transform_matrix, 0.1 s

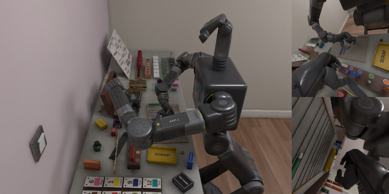R 234 -73 86, 49 76 -42, -83 55 2, 7, tips 18 31 106, 18 63 108, 6 44 74, -10 40 66, -22 39 59. L 390 -37 172, 1 8 -100, 65 76 7, 27, tips 15 -18 124, 15 -76 125, 7 -44 74, -10 -40 66, -21 -39 59. Base. Camera 310 999 980, 1 -83 -56, -100 -2 2
right matrix: -0.251 -0.834 0.492 0.234 -0.342 0.552 0.761 -0.073 -0.906 0.023 -0.423 0.086; gripper: 0.007; thumb: 0.018 0.031 0.106; index: 0.018 0.063 0.108; middle: 0.006 0.044 0.074; ring: -0.010 0.040 0.066; little: -0.022 0.039 0.059
left matrix: -0.762 0.647 0.006 0.390 0.645 0.759 0.083 -0.037 0.050 0.067 -0.996 0.172; gripper: 0.027; thumb: 0.015 -0.018 0.124; index: 0.015 -0.076 0.125; middle: 0.007 -0.044 0.074; ring: -0.010 -0.040 0.066; little: -0.021 -0.039 0.059
base: 0.000 0.000 0.000

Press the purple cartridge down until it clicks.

right matrix: -0.251 -0.834 0.492 0.234 -0.342 0.552 0.761 -0.073 -0.906 0.022 -0.424 0.086; thumb: 0.018 0.032 0.106; middle: 0.006 0.044 0.075; little: -0.021 0.039 0.058
left matrix: -0.664 0.747 -0.007 0.389 0.747 0.664 0.004 -0.035 0.008 -0.003 -1.000 0.161; thumb: 0.015 -0.017 0.124; middle: 0.006 -0.044 0.074
